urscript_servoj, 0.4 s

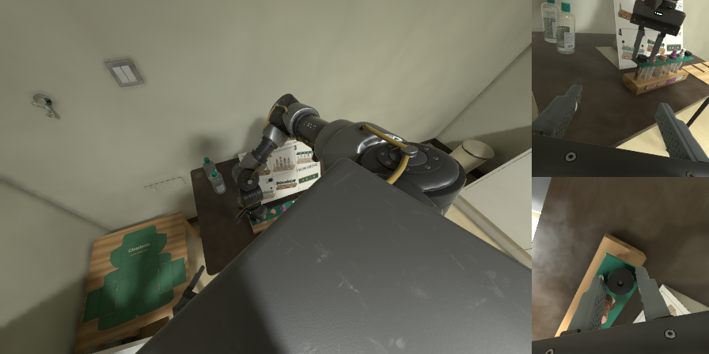R joints 70 30 -125 106 -50 -28 -127, 366 -232 108, 0 0 -100, 95 32 0, 34. L joints 7 36 -82 100 18 7 -161, 295 23 147, 47 -86 -22, -88 -48 0, 83. Torso joints 928. Base. Head -44 54. Camera 102 -51 864, 42 -41 -81, -70 -72 0
servoj([1.2277, 0.5168, -2.1854, 1.8534, -0.8663, -0.4896, -2.2153]) # right
rq_move(175) # right
servoj([0.1197, 0.6299, -1.4322, 1.7483, 0.3211, 0.1184, -2.8052]) # left
rq_move(63) # left
set_torso([0.928])
set_base([0.000, 0.000, 0.0000])
set_head([-0.7705, 0.9497])

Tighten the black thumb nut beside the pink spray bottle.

servoj([1.2673, 0.4922, -2.2565, 1.8583, -0.8138, -0.4727, -2.6991]) # right
servoj([0.1195, 0.6288, -1.4325, 1.7485, 0.3214, 0.1170, -2.8063]) # left
set_base([0.000, 0.000, 0.0001])
set_head([-0.7682, 0.9490])
